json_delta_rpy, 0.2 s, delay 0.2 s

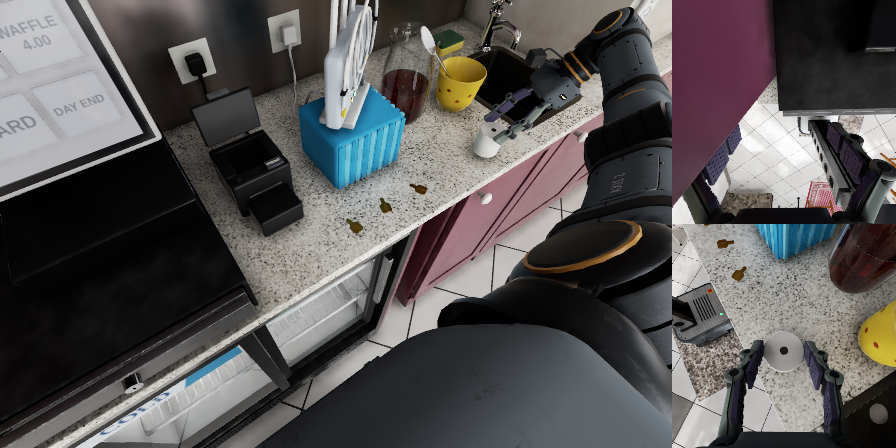R 411 -655 78, 29 49 -82, 86 -51 0, 54. L 408 333 260, 1 1 -100, -1 -100 -1, 106. Camera 131 -42 565, 45 -31 -83, -56 -83 1

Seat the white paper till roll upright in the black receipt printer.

{"right": {"position": {"x": 5.4, "y": 38.7, "z": 18.2}, "rotation": {"roll": 0.0, "pitch": 5.6, "yaw": 2.7}, "grip": 0.42}, "left": {"position": {"x": -0.2, "y": 0.4, "z": -0.1}}}
